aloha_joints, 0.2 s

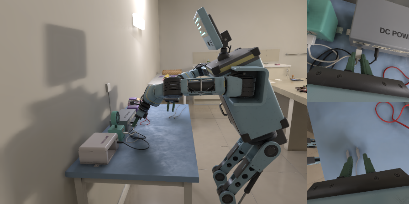R joints 126 75 -123 112 -64 45 -59, 437 -301 57, 12 56 -82, 98 -21 0, 30. L joints 116 5 -114 69 68 -56 -103, 662 9 49, 52 -2 -85, -2 -100 1, 16. Torso joints 426. Base. Camera 352 1270 519, 13 -96 -24, -99 -13 -4
[2.021, 0.083, -1.987, 1.199, 1.179, -0.983, -1.805, 0.15, 2.191, 1.313, -2.147, 1.959, -1.117, 0.782, -1.033, 0.28, 0.426, 0.000, 0.000, 0.000]

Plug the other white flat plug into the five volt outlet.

[2.007, 0.067, -1.979, 1.144, 1.191, -0.972, -1.845, 0.00, 2.191, 1.313, -2.147, 1.958, -1.116, 0.782, -1.033, 0.28, 0.426, 0.000, 0.000, 0.000]
